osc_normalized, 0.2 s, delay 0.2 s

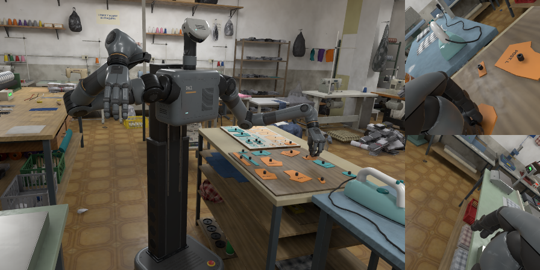R 331 -490 399, 0 0 -100, 82 -57 0, 96, tips 17 -13 122, 29 106 123, 6 107 125, -18 107 121. L 454 519 82, 0 0 -100, -87 50 0, 4, tips 17 -35 123, 24 -55 125, 6 -55 124, -13 -41 60. Base. Camera 1131 -904 583, -70 65 -28, 67 74 4

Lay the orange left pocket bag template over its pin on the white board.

[0.000, 0.000, 0.000, 0.000, 0.000, 0.000, -1.00, 0.000, 0.000, 0.000, 0.000, 0.000, 0.000, 0.000, 0.000, 0.000, 0.000, 0.000, 0.000, -0.125, 0.100, -0.006, -0.003, -0.003, 0.230, 1.00, 0.000, 0.000, 0.000, 0.000, 0.000, 0.000, 0.000, 0.000, 0.000, 0.000, 0.000, 0.000, 0.000, 0.000, 0.000]
